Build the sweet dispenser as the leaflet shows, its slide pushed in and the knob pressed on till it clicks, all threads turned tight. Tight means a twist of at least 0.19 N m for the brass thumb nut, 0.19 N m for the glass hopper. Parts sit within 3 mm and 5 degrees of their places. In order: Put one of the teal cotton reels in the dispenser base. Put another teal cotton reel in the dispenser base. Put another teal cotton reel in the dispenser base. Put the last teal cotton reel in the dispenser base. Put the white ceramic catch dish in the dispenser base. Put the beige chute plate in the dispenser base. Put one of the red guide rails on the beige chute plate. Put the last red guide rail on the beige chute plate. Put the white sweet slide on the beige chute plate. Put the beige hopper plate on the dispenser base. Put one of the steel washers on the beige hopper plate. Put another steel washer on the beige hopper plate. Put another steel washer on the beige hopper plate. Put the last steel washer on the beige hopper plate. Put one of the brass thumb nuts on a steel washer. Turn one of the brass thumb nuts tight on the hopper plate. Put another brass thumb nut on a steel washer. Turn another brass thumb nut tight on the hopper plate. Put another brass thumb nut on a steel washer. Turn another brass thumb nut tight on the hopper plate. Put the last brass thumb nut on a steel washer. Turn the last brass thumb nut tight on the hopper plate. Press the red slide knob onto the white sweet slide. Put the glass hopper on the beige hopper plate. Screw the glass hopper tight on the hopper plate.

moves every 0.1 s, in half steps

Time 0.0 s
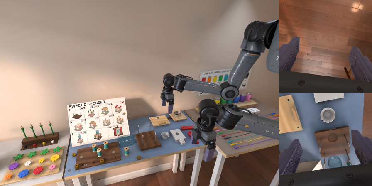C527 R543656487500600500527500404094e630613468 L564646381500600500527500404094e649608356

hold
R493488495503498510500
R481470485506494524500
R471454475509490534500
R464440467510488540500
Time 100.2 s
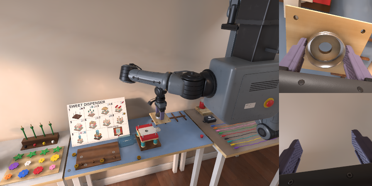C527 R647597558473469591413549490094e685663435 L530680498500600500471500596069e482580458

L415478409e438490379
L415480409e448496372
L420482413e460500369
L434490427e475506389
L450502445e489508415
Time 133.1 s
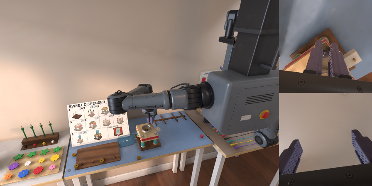C527 R647612558473469591413549491094e685678435 L515688492510598518587500451016e470604420

L500508500500500500510
hold
hold
hold
hold
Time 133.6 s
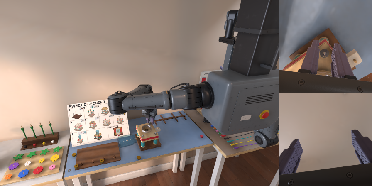C527 R647612558473469591413549491094e685678435 L515688492510598518587500451026e470604420

hold
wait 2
L500472500
L496446497500498500500
L475438486500488500500
L451448472502476499500
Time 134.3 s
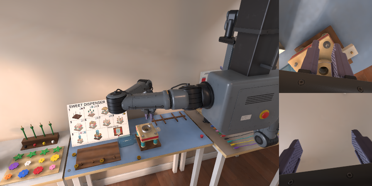C527 R647612558473469591413549491094e685678435 L512677490509598519590500457026e470601416

L424480454502464499500
L404510442504456498500
L392526437504450498500
L388528435504448500500e520466401
L386528434504448500500
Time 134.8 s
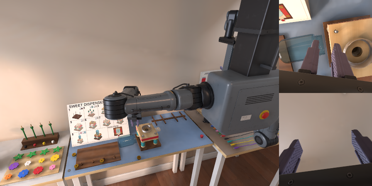C527 R647612558473470591413549490094e685678435 L484681474500597524600500500026e472591390

L386526434504446500500
L387528433504446503500
L387528433504448503500
L386528431505448502500e518486466
L385528432505448502500e513498473
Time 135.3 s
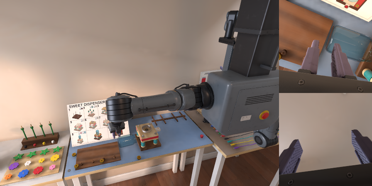C527 R647612558473470591413549490094e685679436 L453689455487596524587500549026e478584376

L386526431504448503500
L387526433503446505500
L386528431503446505500
L386528431502448504500e494514510
L386528431502448504500e488524520
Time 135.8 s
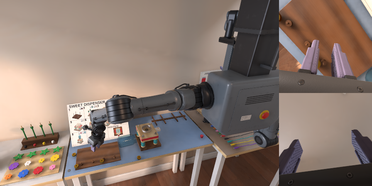C527 R647612558473470591413549490094e685678435 L421697435473595517553500585026e478586376

L389528432503446505500
L388528430501446506500
L391528431500448504500
L401524442500454504500
L420522452500462504500
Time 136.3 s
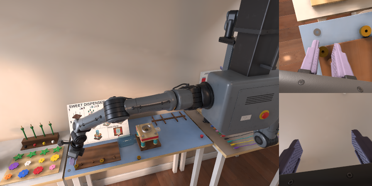C527 R647612558473470591413549491094e685678435 L392704417465594503508500600026e473594388

L449528468499474503500
L476532485499488503500
L493522499501496502500
hold
hold
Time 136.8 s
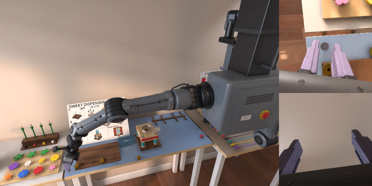C527 R647612558473469591413549491094e685678435 L387708414463593500499500600026e471599396

L496512502
L491524500
L491528500
L492522502
L493516499
